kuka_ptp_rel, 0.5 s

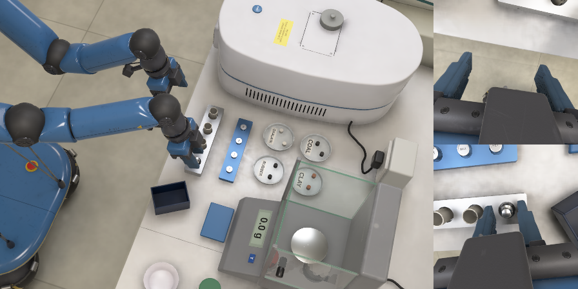R joints -24 63 37 -6 -81 19, 757 60 43, 34 3 -94, 9 -100 0, 34. L joints 0 32 98 0 -110 0, 649 215 43, 34 0 -94, 0 -100 0, 94. Torso joints 601. Camera 951 -592 1406, -10 46 -88, 95 30 5

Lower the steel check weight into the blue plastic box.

R: PTP_REL {A1 -0.05, A2 -0.08, A3 -0.07, A4 -0.20, A5 0.06, A6 0.55}
R: GRIP(0.0)
L: PTP_REL {A1 0.00, A2 0.02, A3 -0.06, A4 0.00, A5 0.03, A6 0.00}
